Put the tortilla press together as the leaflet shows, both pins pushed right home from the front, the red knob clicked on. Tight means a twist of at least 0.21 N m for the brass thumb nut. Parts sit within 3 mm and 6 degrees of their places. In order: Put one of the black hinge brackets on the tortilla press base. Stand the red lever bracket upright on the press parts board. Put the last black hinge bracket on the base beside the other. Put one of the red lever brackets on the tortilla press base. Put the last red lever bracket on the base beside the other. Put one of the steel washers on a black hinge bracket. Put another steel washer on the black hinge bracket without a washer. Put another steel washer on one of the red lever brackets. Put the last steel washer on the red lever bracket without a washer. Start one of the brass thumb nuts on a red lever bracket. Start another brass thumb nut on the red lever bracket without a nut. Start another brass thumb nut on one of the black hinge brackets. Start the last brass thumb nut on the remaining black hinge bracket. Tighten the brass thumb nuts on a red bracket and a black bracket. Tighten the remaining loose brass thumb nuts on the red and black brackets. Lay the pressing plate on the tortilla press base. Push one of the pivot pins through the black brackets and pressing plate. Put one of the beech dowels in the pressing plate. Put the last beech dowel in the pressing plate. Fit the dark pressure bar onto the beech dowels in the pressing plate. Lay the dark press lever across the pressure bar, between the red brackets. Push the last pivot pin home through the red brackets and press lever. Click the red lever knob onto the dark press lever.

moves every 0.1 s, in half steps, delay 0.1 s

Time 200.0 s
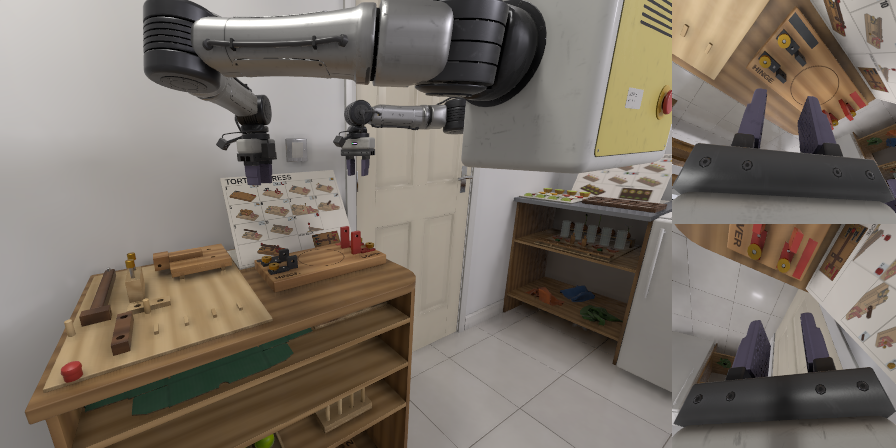C514 R517526495500600500410500544035e598484505 L449527455500600500543500590036e446468374

B500535473
B499546466
B498554459
B496560454
B493563452
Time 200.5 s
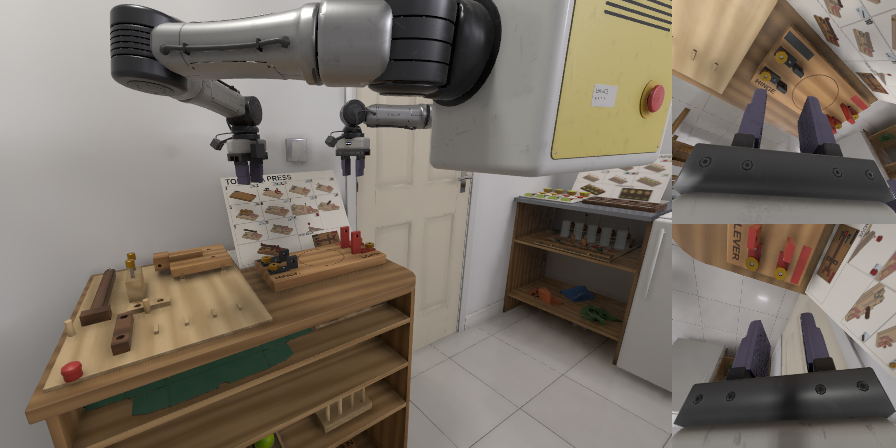C514 R513526493500600500414500552035e594484494 L442527460500600500551500586036e429468380

B491564452
B489562453
B488557455
B488550460
B488541467
